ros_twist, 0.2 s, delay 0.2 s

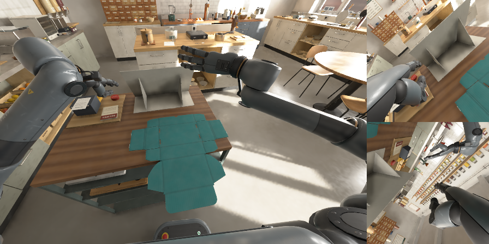R 632 -141 1237, 100 9 -3, -9 99 8, 50, tips 28 82 93, 33 143 96, 6 153 101, -22 144 97. L 547 257 1115, 0 0 -100, -100 0 0, 49, tips 28 -82 93, 33 -142 97, 6 -153 102, -22 -144 97. Base. Camera 130 -7 1412, 69 -6 -72, -9 -100 0

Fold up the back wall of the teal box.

right_twist: {linear: {x: -0.002, y: -0.021, z: -0.148}, angular: {x: 0.30, y: 1.00, z: -0.62}}
right_gripper: {position: 0.049}
right_thumb: {thumb_x: 0.000, thumb_y: 0.000, thumb_z: 0.000}
right_index: {index_x: 0.000, index_y: 0.000, index_z: 0.000}
right_middle: {middle_x: 0.000, middle_y: 0.000, middle_z: 0.000}
right_ring: {ring_x: 0.000, ring_y: 0.000, ring_z: 0.000}
left_twist: {linear: {x: 0.000, y: 0.000, z: 0.000}, angular: {x: 0.00, y: 0.00, z: 0.00}}
left_gripper: {position: 0.049}
left_thumb: {thumb_x: 0.000, thumb_y: 0.000, thumb_z: 0.000}
left_index: {index_x: 0.000, index_y: 0.000, index_z: 0.000}
left_middle: {middle_x: 0.000, middle_y: 0.000, middle_z: 0.000}
left_ring: {ring_x: 0.000, ring_y: 0.000, ring_z: 0.000}
cmd_vel: {linear: {x: 0.000, y: 0.000}, angular: {z: 0.00}}
